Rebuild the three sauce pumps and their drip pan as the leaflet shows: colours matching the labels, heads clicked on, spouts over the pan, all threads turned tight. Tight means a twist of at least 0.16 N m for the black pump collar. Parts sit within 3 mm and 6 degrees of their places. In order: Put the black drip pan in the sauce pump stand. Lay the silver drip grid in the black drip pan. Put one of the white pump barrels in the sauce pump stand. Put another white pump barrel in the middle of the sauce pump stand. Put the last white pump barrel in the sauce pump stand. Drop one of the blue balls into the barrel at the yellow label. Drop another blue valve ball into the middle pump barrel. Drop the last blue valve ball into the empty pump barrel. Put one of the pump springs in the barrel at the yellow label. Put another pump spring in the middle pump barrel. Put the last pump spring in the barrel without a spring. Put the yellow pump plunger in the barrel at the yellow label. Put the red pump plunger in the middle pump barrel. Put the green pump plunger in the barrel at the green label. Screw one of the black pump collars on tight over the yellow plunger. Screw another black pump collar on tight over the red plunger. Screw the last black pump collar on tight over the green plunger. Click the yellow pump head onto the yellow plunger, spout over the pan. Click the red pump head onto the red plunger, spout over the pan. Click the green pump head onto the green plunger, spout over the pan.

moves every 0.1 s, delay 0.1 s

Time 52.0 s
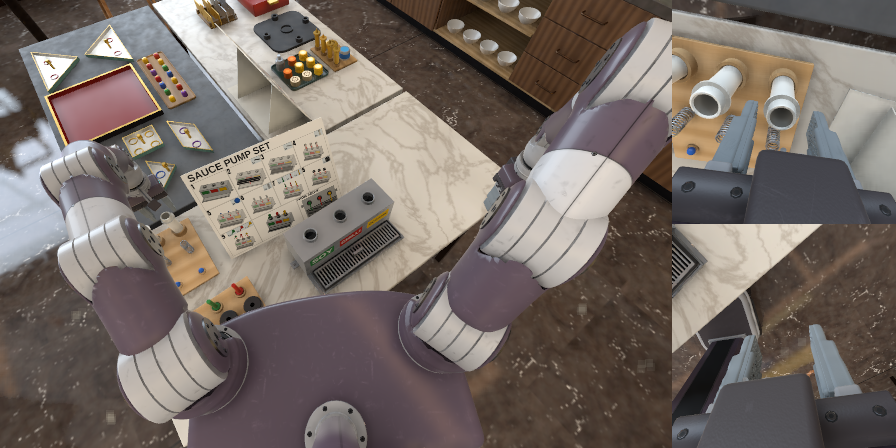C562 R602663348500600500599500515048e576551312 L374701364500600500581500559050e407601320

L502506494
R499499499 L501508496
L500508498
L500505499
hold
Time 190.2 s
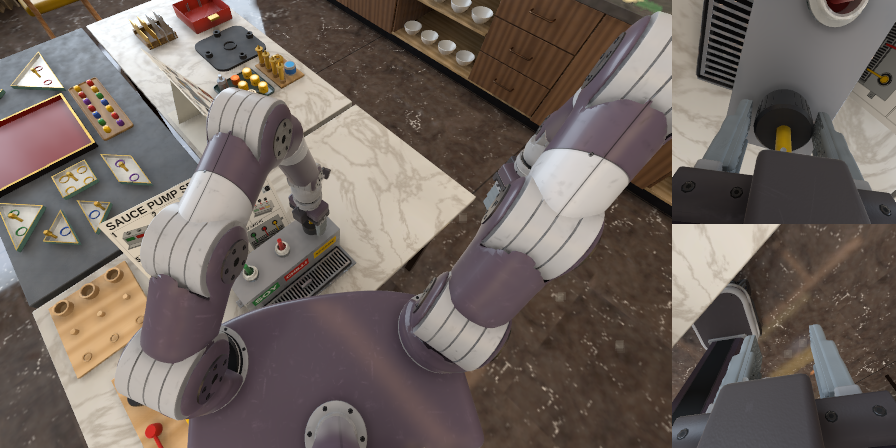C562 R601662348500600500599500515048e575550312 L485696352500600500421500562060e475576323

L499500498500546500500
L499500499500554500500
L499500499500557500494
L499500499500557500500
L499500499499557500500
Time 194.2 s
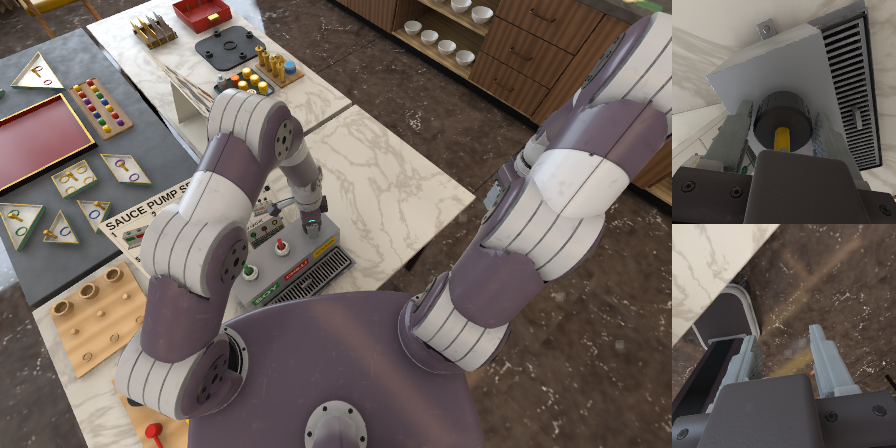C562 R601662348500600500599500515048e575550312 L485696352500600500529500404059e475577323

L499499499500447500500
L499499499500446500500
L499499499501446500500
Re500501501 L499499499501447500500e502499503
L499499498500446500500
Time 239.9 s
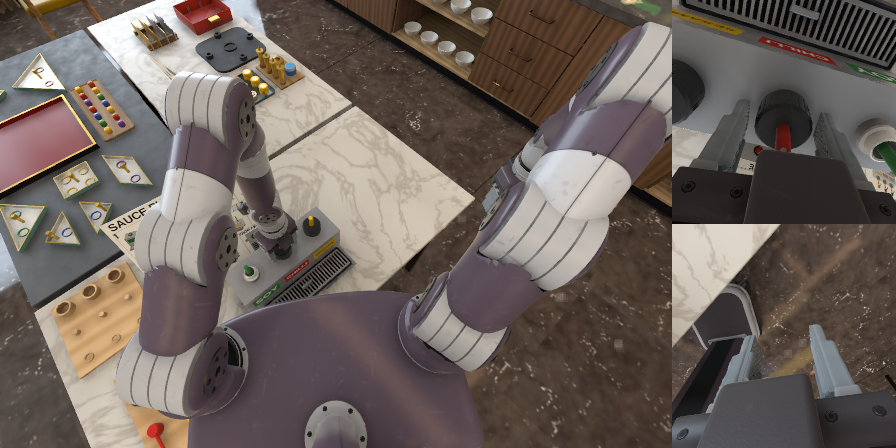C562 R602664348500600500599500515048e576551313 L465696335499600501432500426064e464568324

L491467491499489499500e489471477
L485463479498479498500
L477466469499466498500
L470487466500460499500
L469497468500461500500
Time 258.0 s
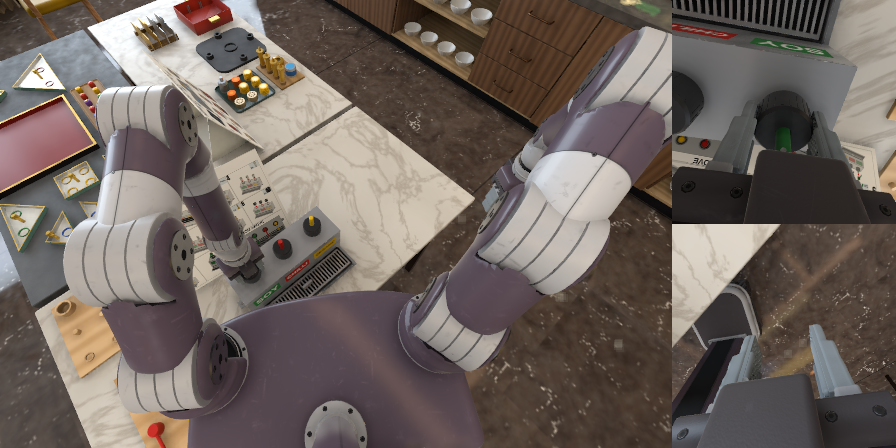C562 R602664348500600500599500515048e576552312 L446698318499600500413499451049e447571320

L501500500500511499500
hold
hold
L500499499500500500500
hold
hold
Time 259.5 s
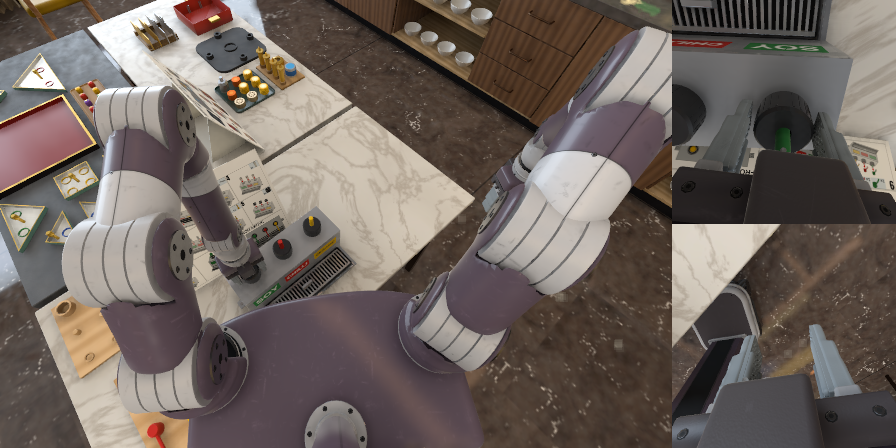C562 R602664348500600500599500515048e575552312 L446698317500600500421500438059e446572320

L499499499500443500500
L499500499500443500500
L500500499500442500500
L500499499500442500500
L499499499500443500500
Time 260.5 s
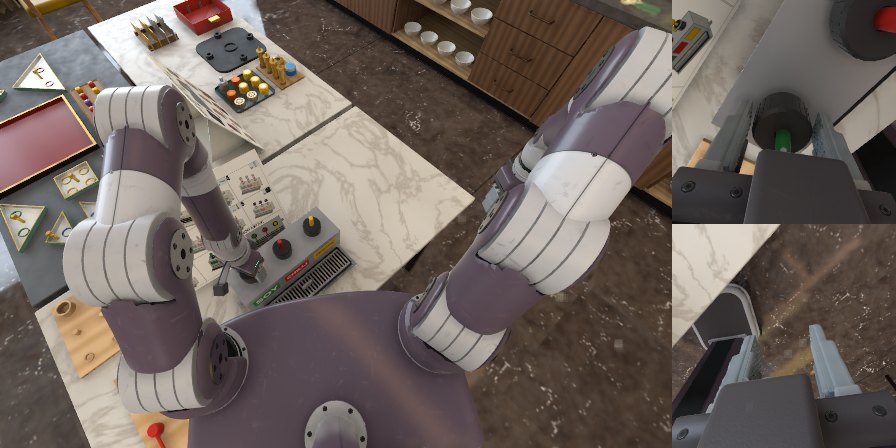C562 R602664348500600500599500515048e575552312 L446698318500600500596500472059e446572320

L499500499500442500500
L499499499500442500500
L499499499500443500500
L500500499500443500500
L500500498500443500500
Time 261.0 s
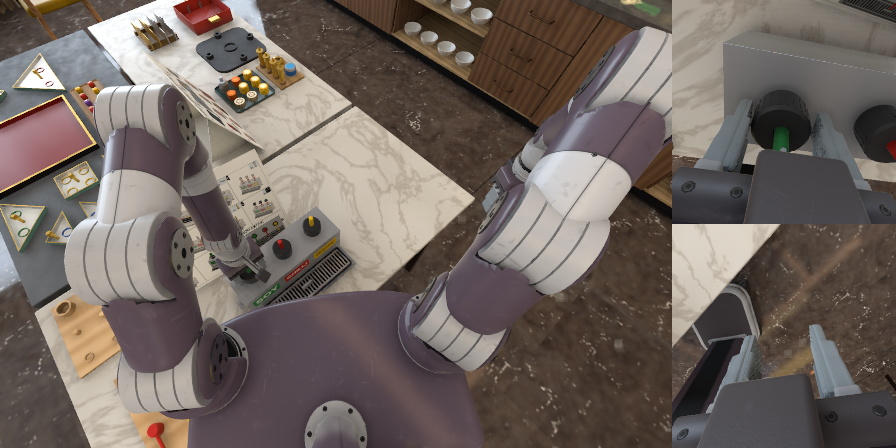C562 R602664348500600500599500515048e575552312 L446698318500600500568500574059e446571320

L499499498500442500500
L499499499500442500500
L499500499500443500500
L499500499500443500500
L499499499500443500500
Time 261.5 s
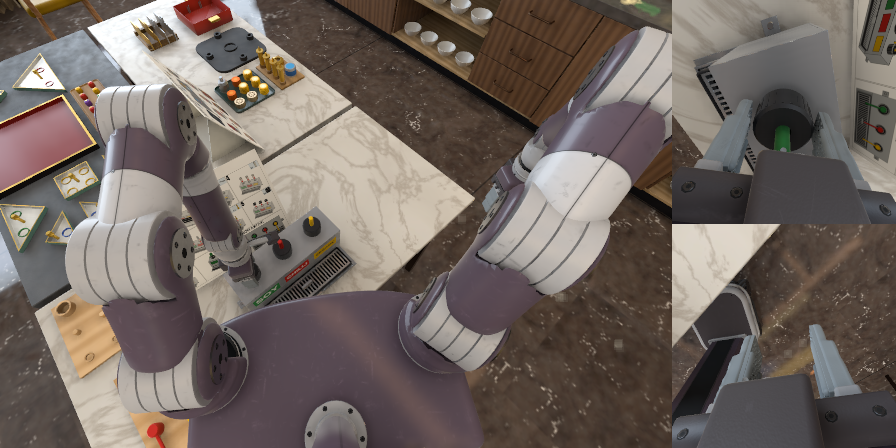C562 R602664348500600500599500515048e575552312 L446698317500600500454500589059e446572321

L500499499500443500500
L500500499500447501500
L499500499500467501500
L499499499500489500500
hold
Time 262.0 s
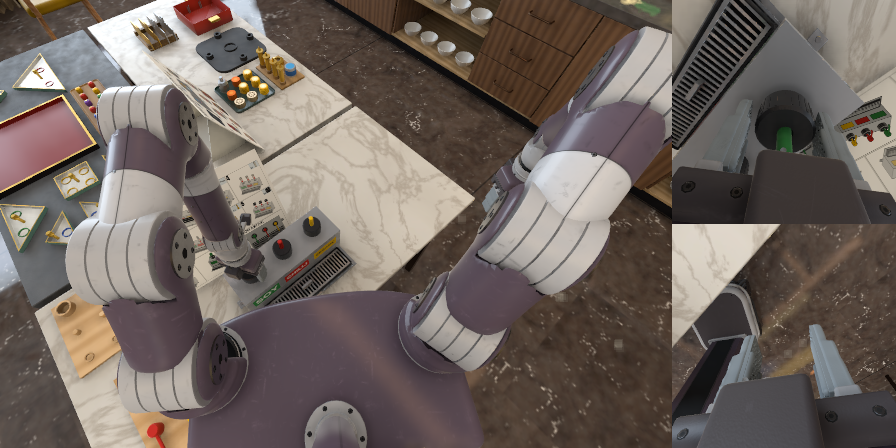C562 R602664348500600500599500515048e575552312 L446698317499600500403499524059e446572320

hold
hold
hold
L500500499500516500485
L500500499500533500500
L499500499500546499500
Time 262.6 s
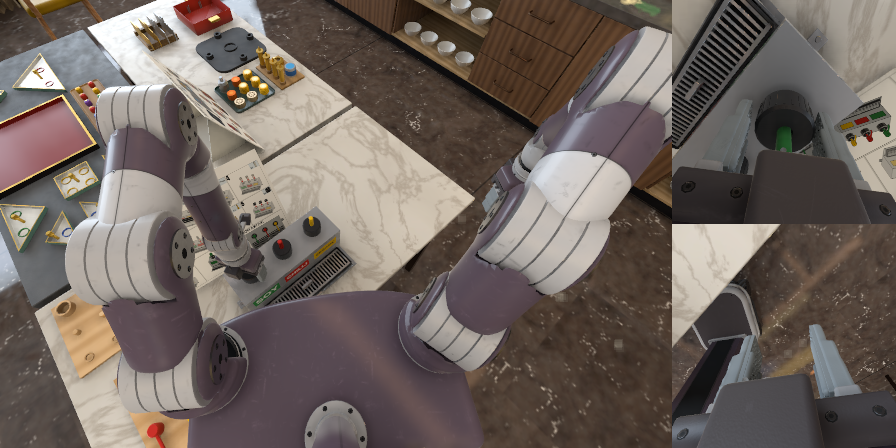C562 R602664348500600500599500515048e575552312 L446698318499600500409499540050e447572320

L500500498500554499500
L500500498500557499500
L499500498500557499500
L499500499500557499500
L499500499500557500500
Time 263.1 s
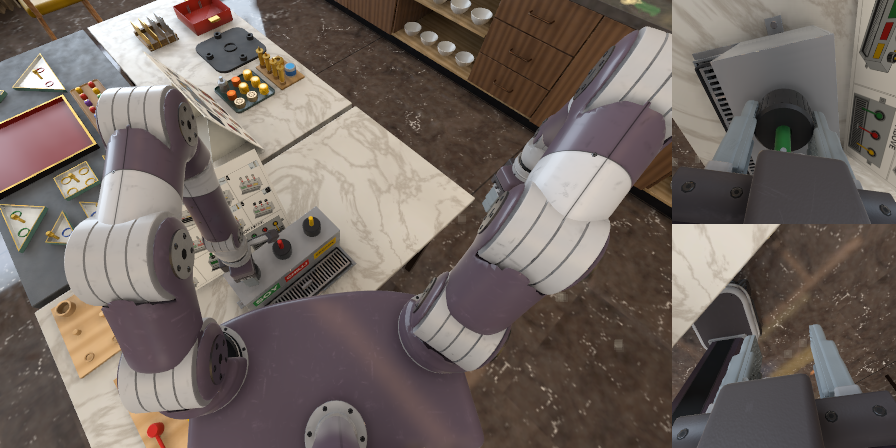C562 R602664348500600500599500515048e575552312 L446698317500600501489499599050e446572320

L499500500500557500500
L499500500500557499500
L499500500500557499500
L500500501500558500500
L500500501501558500500
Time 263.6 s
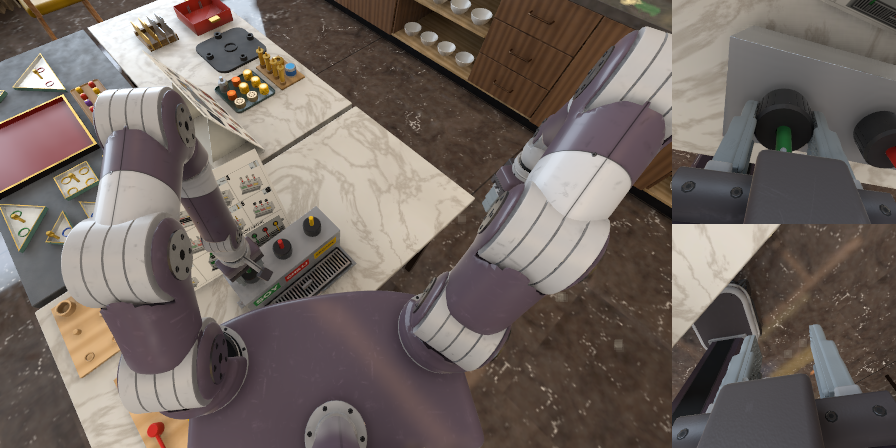C562 R602664348500600500599500515048e575552312 L446699317500600500584500554050e446572320

Re500501500 L500500501501557499500e500500503
L501500502501557499500
L501500502501558499500
L501500502501558499500
L502500501501557499500
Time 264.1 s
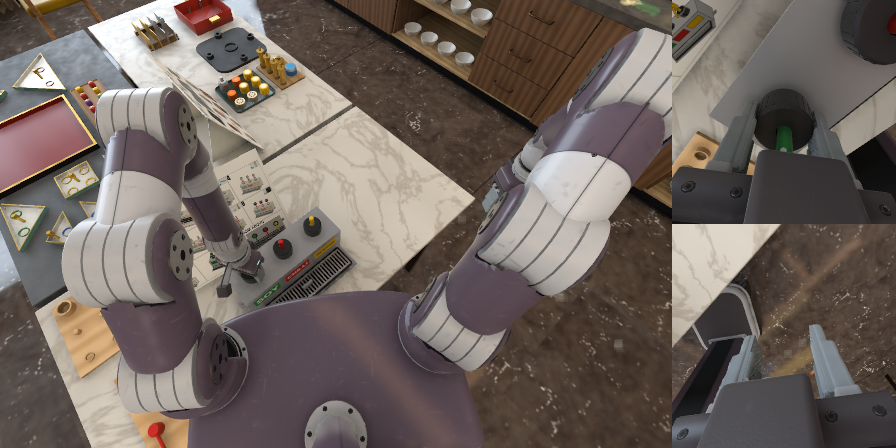C562 R602664348500600500599500515048e576553312 L446699317500600499591500459050e447572320

L502500501500557498500
L503500501500558498500
Re500501500 L503500500500558499500e500501503
L502500500501557499500
L502500500500557499500
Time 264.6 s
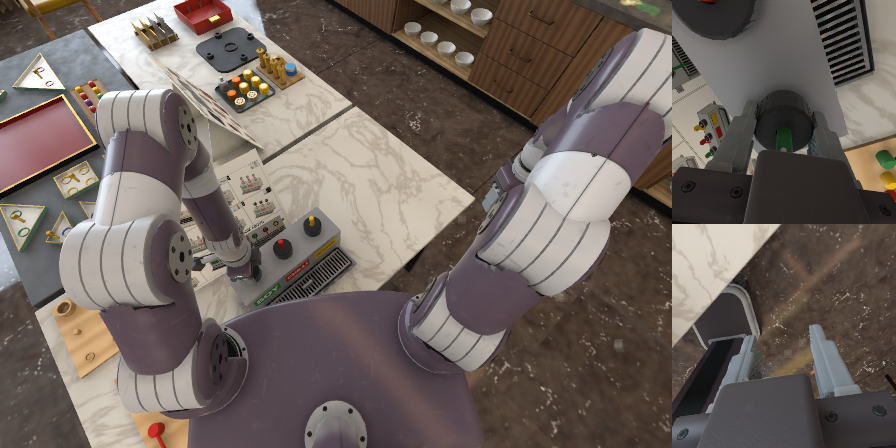C562 R602664348500600500599500515048e576553312 L446699317499600499503499400050e447572320

L502500499500557499500
L502500499500557498500
L502500499500554498500
L502499499500533499500
hold
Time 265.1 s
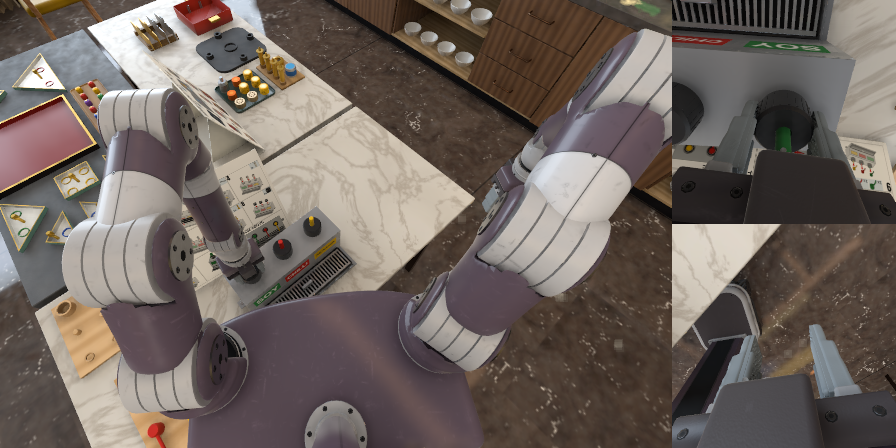C562 R602664348500600500599500515048e576553312 L446699317499600500410499456050e447572320

L501499499500501499500
hold
L501499499500500500500
hold
hold
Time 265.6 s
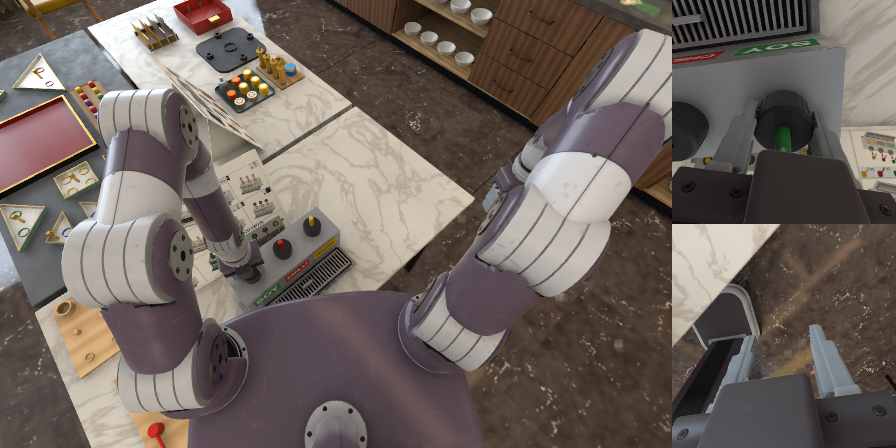C562 R602664348500600500599500515048e575553312 L446699318499600500409499459050e447572320

hold
L501500499500484499510
L501500499500468499500
L501500499500457500500
L500500499500450500500
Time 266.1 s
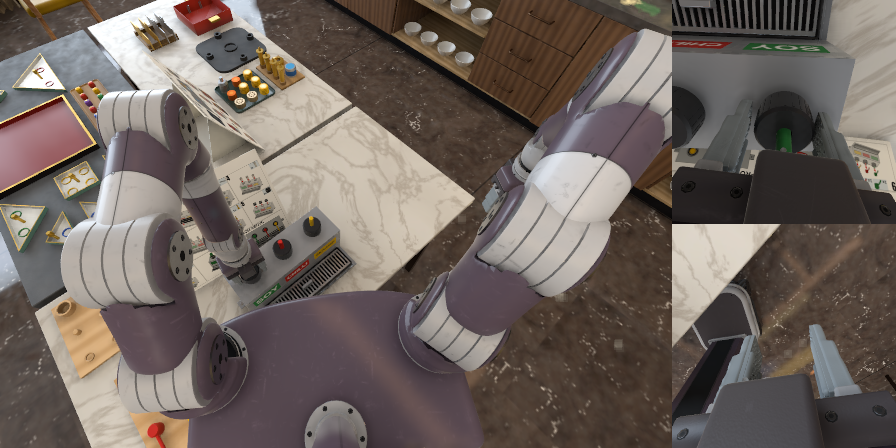C562 R602664348500600500599500515048e575553312 L446699318500600500421500439060e446573320

L499499499500447500500
L499499499500447500500
L499500499500447500500
L500500499500447500500
L500499499500447500500
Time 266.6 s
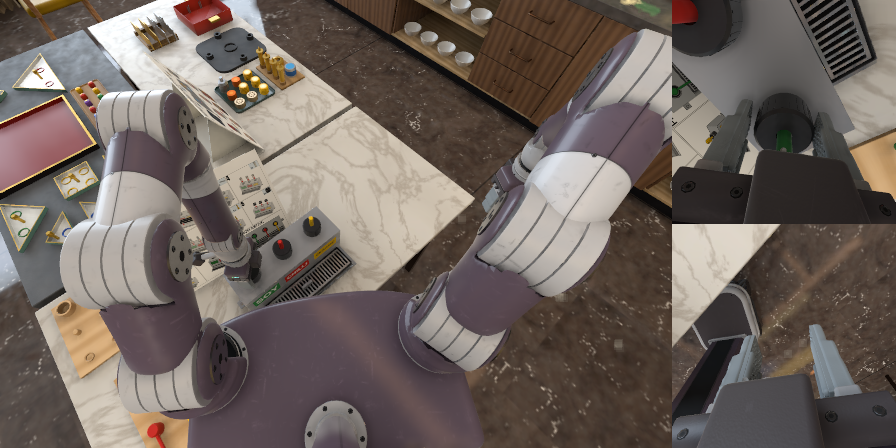C562 R602664348500600500599500515048e575553312 L446699318500600500519500402060e446573320

L499499499500447500500
L499500499500446500500
L500500499499446500500
L500499499499447500500
L499499499500447500500
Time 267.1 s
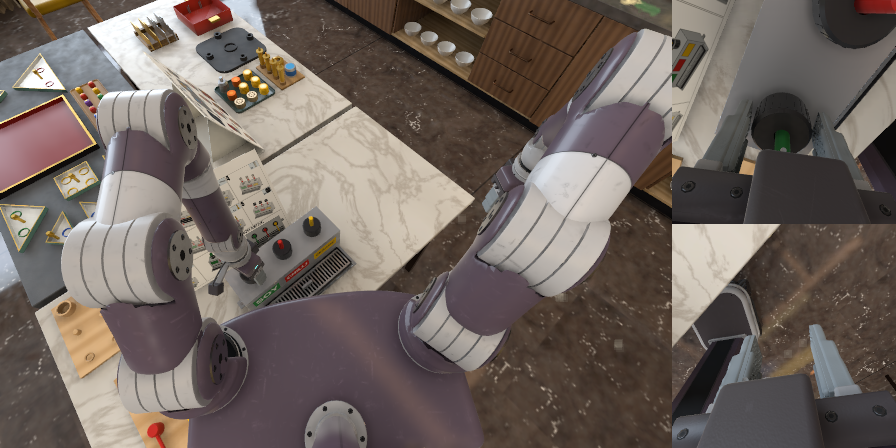C562 R602664348500600500599500515048e575553312 L446699318500600500594500466060e446573320

L499499498500447500500
L499500499500447500500
L499500499500447500500
L500499499500447500500
L500499499500447501500
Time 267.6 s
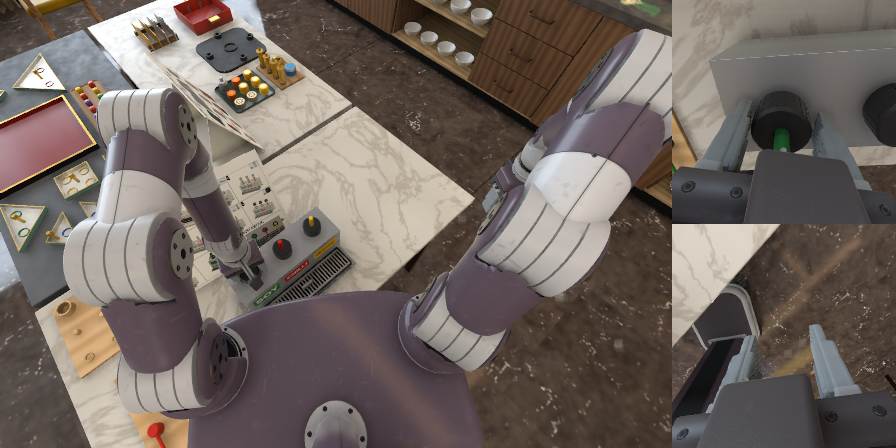C562 R602664348500600500599500515048e575553312 L446699317500600500584500555060e446573320

L499500499500447501500
L499500499500447500500
L499499499501447500500
L499499499501447500500
L499499499500447500500
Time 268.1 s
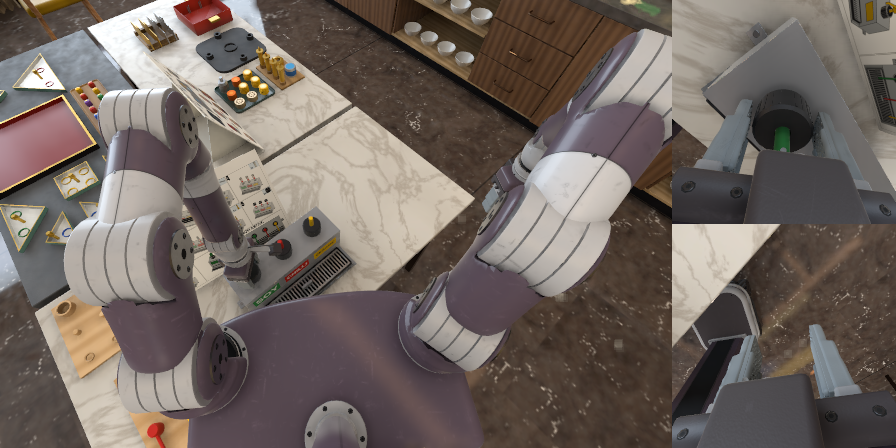C562 R602664348500600500599500515048e575553312 L446699317500600500496500600060e446573320

L499499499500446500500
L500500499500450500500
L500500499500470500500
hold
L499499499500499500500
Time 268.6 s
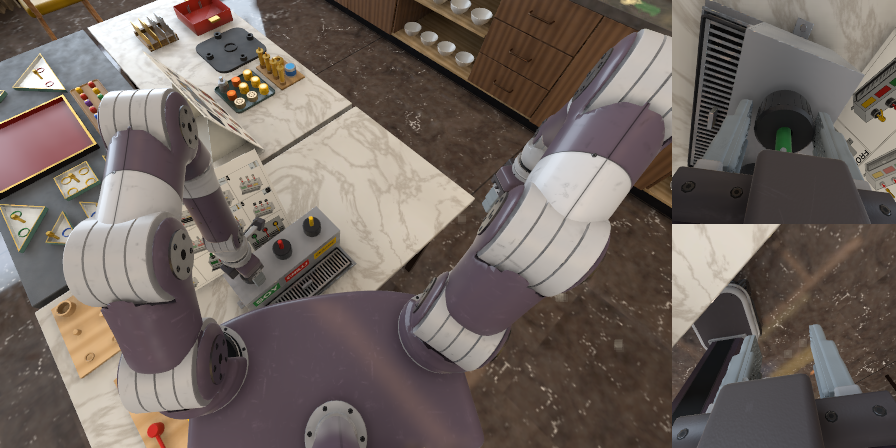C562 R602664348500600500599500515048e575553312 L446699317500600500420500560060e446573320

hold
L499500499500503500485
L500500499500516500500
L500500498500531500500
L500500498500543499500
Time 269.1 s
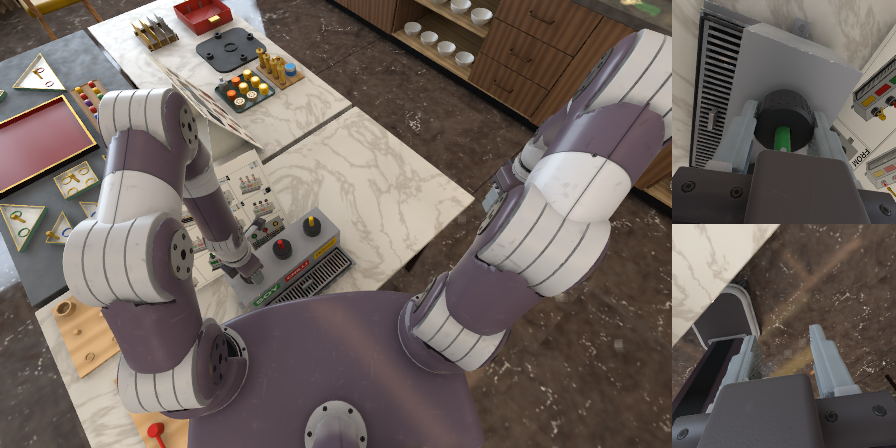C562 R602664348500600500599500515048e575553312 L446699318499600500431500572050e447573320

L500500499500551499500
L500500499500555499500
L500500499500556499500
L499500500500555499500
L499500500500555499500
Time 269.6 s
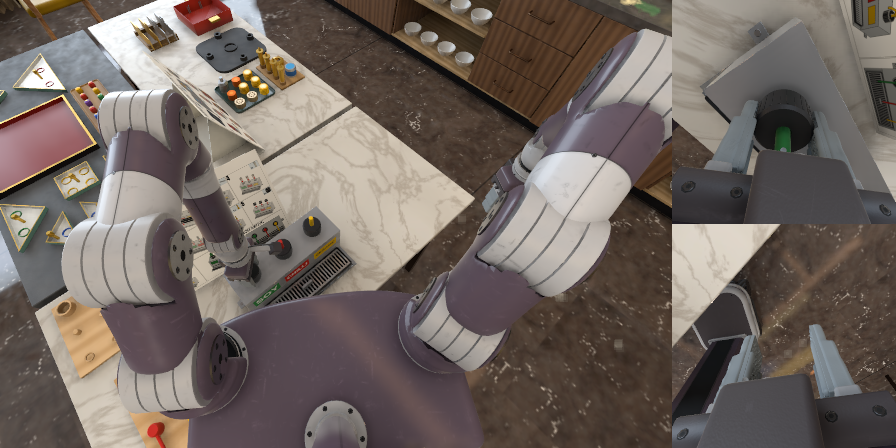C562 R602664348500600500599500515048e575553312 L446700317500600500524500597050e446573320

L500500500501555500500
L500500500501555500500
L500500501500555499500
L500500501500554499500
L501500501501544499500
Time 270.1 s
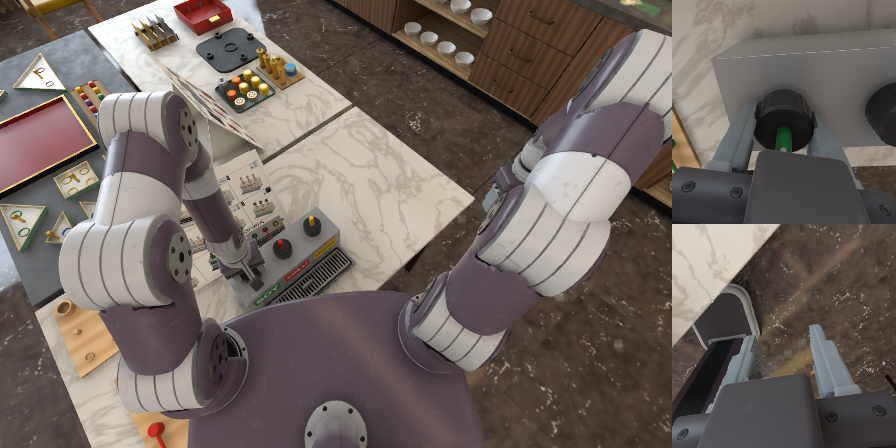C562 R602664348500600500599500515048e575553312 L446700317500600499596500526050e447573319

Re500501500 L501500501501533499500e499501503
L501500501501528499500
L501500501500528499500
L501500501500528499500
L502500501501528498500
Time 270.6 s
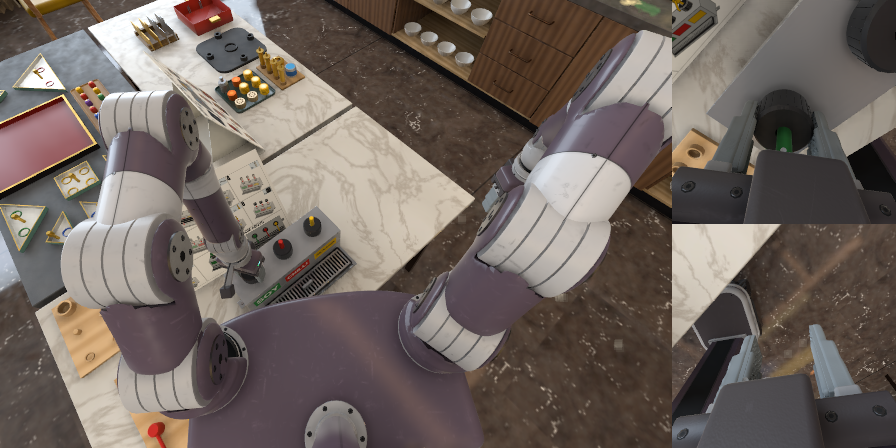C562 R602664348500600500599500515048e575553312 L446700317499600499593501464050e447573320

L502500501501528498500
L502500501500527499500
L502500501500527499500
L502500500500528499500
L502500500500528499500
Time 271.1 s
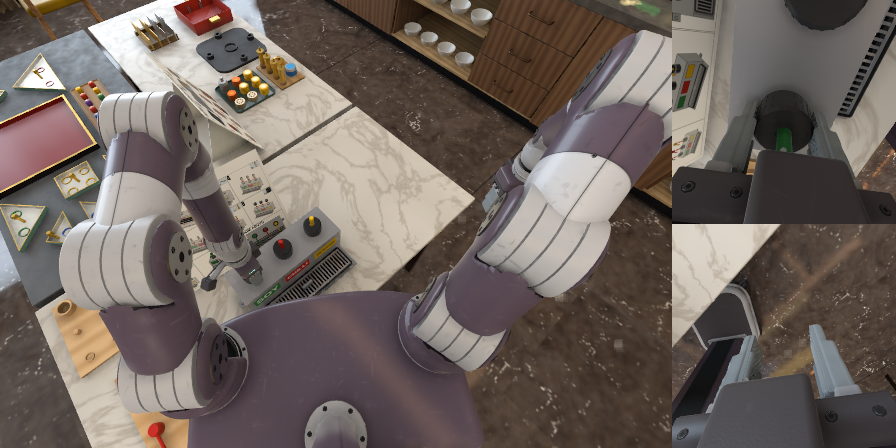C562 R602664348500600500599500515048e576553312 L446700317500600499566500425050e447573320

L502500500500528499500
L502500500500528499500
L502500500500528499500
L502500500500527499500
L502500500500527499500
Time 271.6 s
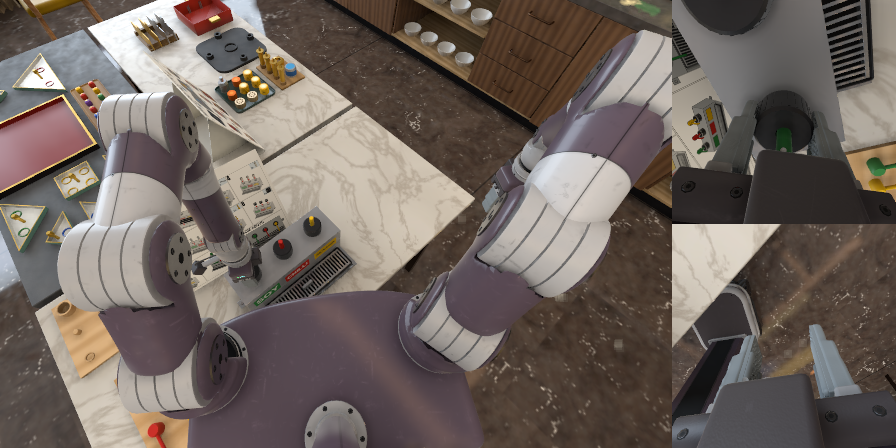C562 R602664348500600500599500515048e576553312 L446700318499600500512500401050e447573319

L502500500500528499500
L502500499500528499500
L502500499500528499500
L502500499500528499500
L502500499500527499500
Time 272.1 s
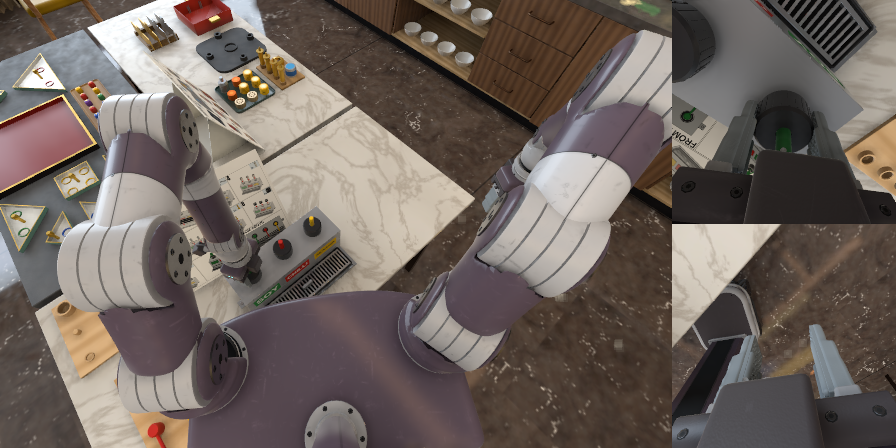C562 R602664348500600500599500515048e576553312 L446700317499600500460499409050e447573319

L502500499500525499500
L502500499500516499500
hold
hold
L500499499500500500500
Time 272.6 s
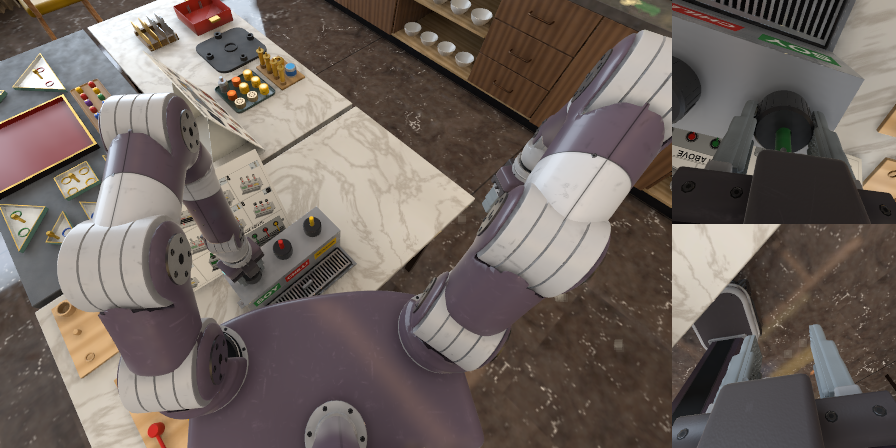C562 R602664348500600500599500515048e576553312 L446700318499600500434499425050e447573319

hold
hold
hold
L500499499500500500500
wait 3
L500499499500497500510
L501500499500485499509
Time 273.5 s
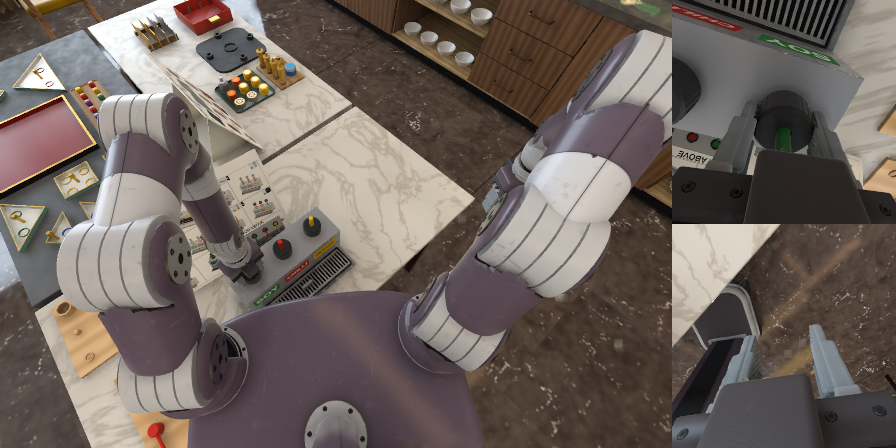C562 R602664348500600500599500515048e575553312 L446700317499600500434499425050e447573319

L501500499500471499500
L500500499500460500500
L500499499500453500500
L500499499500450500500
L499500499500449500500
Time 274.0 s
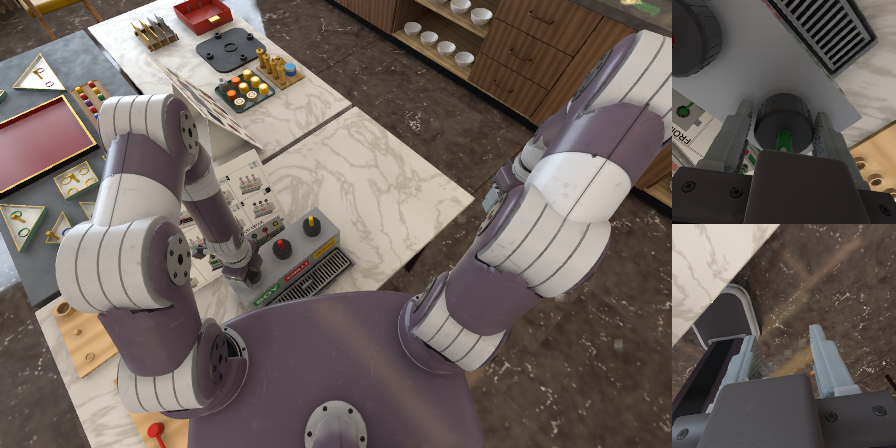C562 R602664348500600500599500515048e575553312 L446700317500600500497500400059e447573318

L499500499500449500500
L499499499500449500500
L499499499500449500500
L500499499500449500500
L500500499500449500500
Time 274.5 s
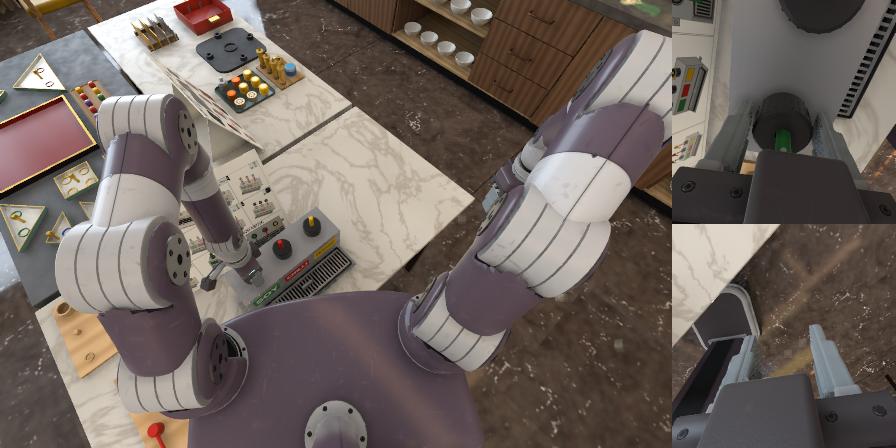C562 R602664348500600500599500515048e575553312 L446700317500600500582500443059e446573319

L499500499500449500500
L499499499500449500500
L500499499500449500500
L500500499500449500500
L499500498500449500500
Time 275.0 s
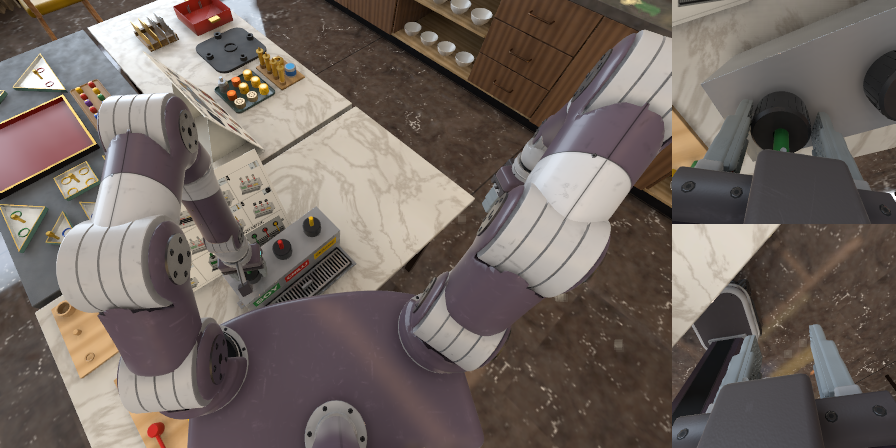C562 R602664348500600500599500515048e575553312 L446700318500600500596500528059e447573319

L499499499500449500500
L499499499500453500500
L499500499500471500500
hold
hold
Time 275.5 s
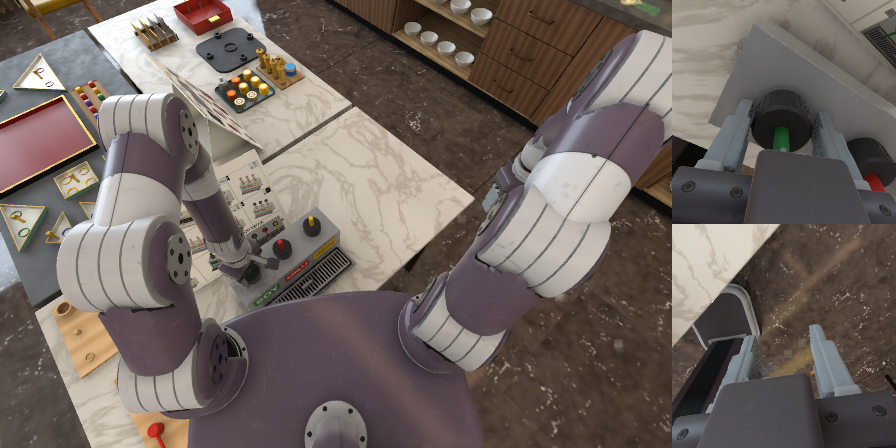C562 R602664348500600500599500515048e575553312 L446700318500600500543500590059e446573319

hold
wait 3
L499499498
hold
hold
hold
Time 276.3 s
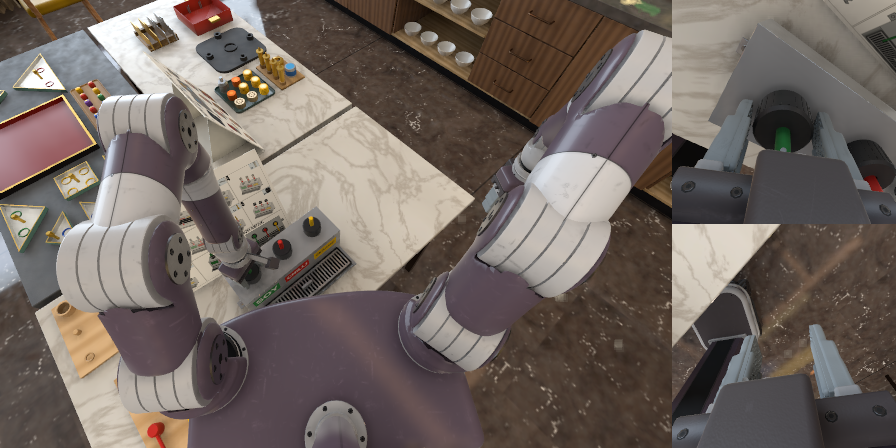C562 R602664348500600500599500515048e575553312 L446700317500600500543500590059e446573319

L500500499500511500486
L500500499500523500500
L499500499501527499500
L499500499501527499500
L499499499500528500500
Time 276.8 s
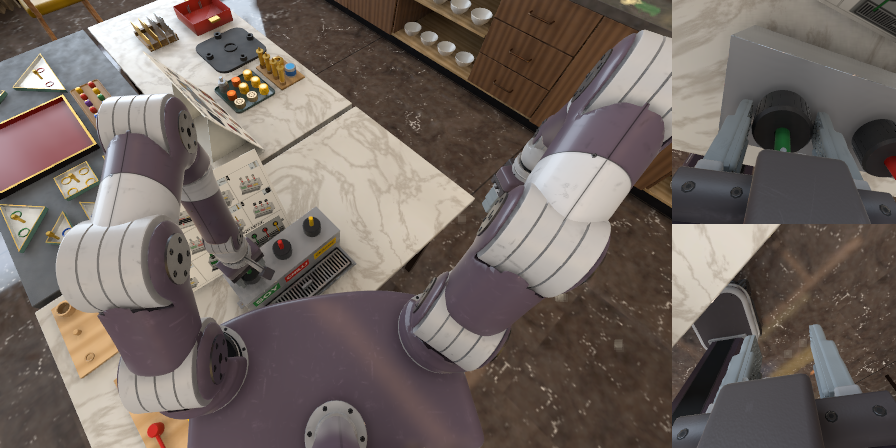C562 R602664348500600500599500515048e575553312 L446700317500600500574500568050e446573319

L500499500500528500500
L500499500500527500500
L500499500500527500500
L500499500500527500500
L500499500501527500500
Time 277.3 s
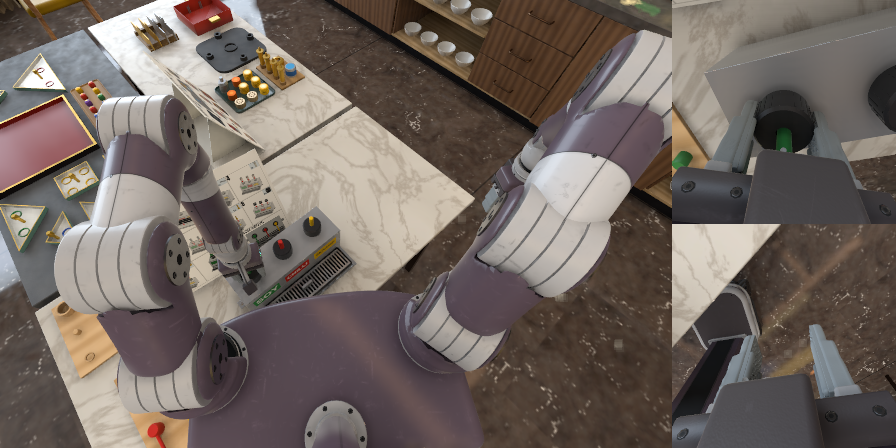C562 R602664348500600500599500515048e575553312 L446700317500600499598500521050e446574318

L500499500501528500500
L500499500500528499500
L501499500500527499500
Re500501500 L501499500500527499500e500500503
L501499500501527499500
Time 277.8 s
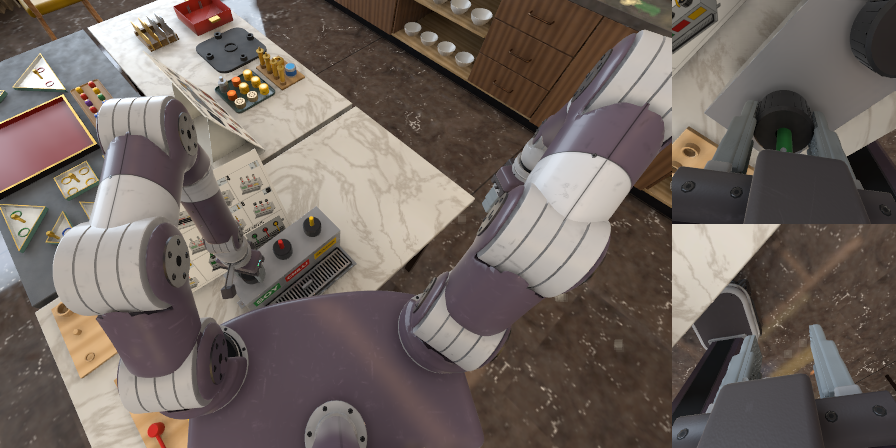C562 R602664348500600500599500515048e575553312 L446700317500600499595500468050e447574319

L501499500501527499500
L501499500500528499500
L501499500500528499500
L501499500500528499500
L500499499500492500500
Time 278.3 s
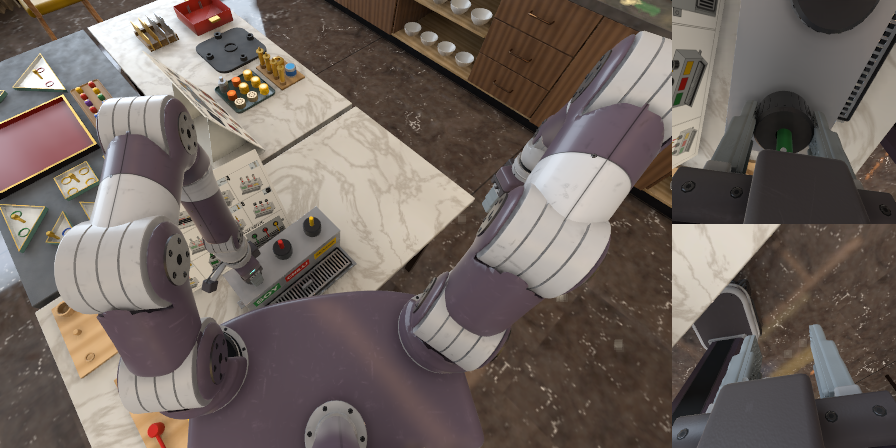C562 R602664348500600500599500515048e575553312 L446700317500600500566500425051e446574318

hold
hold
hold
hold
L500499498500508500500
L500499498500516500500
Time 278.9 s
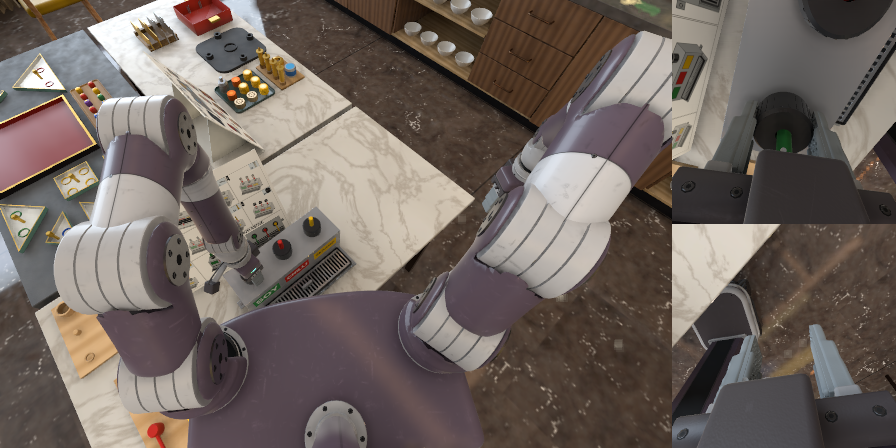C562 R602664348500600500599500515048e575553311 L446700317500600500577500436050e446574318

L500499498500519500500
L500499498500519500500
L500499498500512500500
hold
L501499499500503500500
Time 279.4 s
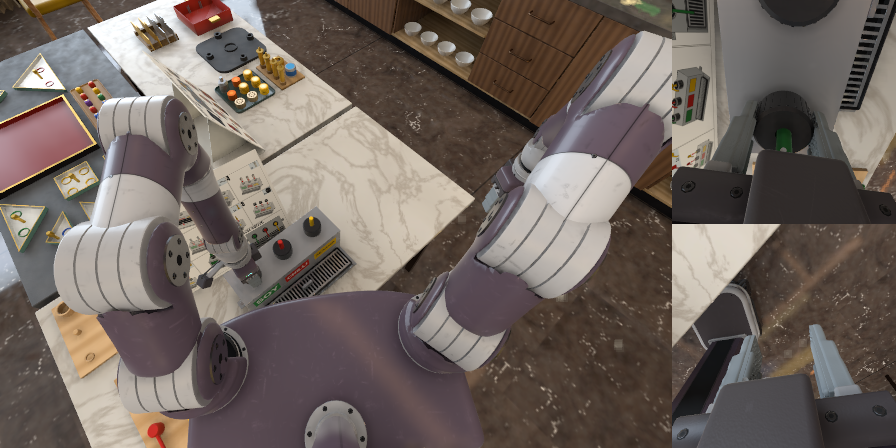C562 R602664348500600500599500515048e575553311 L446700317500600500558500419050e447574318

hold
hold
L500499499500500500500
hold
hold
hold
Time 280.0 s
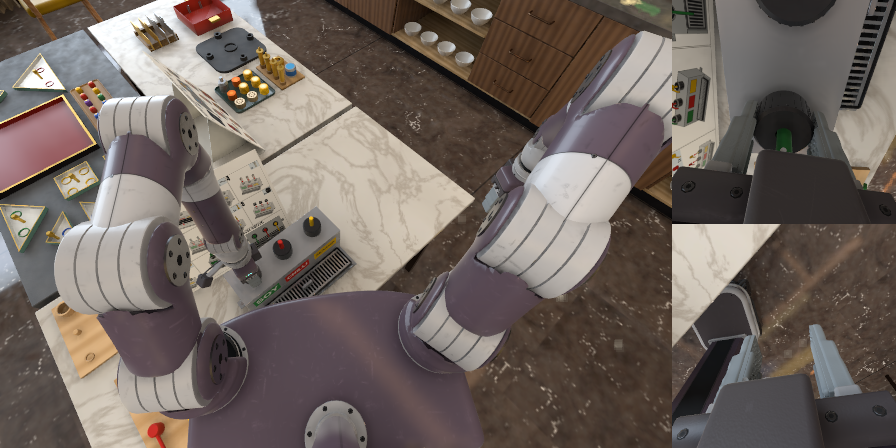C562 R602664348500600500599500515048e575553311 L446700317499600500558500418050e447574318

hold
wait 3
L500499499500500500512
hold
hold
L499495499500501499500
